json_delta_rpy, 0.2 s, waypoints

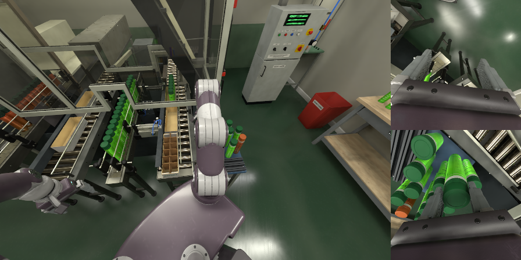R 389 -526 326, 2 -11 -99, 99 15 0, 51. L 411 213 441, 0 0 -100, 0 100 0, 94. Base. Head -45 52. Camera -4 -55 1039, 43 -43 -79, -71 -71 0

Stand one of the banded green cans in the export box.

{"right": {"position": {"x": 5.2, "y": 8.7, "z": 48.7}, "rotation": {"roll": 0.1, "pitch": 0.0, "yaw": 4.0}, "grip": 0.43}, "left": {"position": {"x": 0.1, "y": 0.0, "z": 0.1}, "rotation": {"roll": -0.1, "pitch": -0.1, "yaw": 0.0}}, "base": {"forward": 0.1, "left": 0.0, "turn_left": 0.0}}
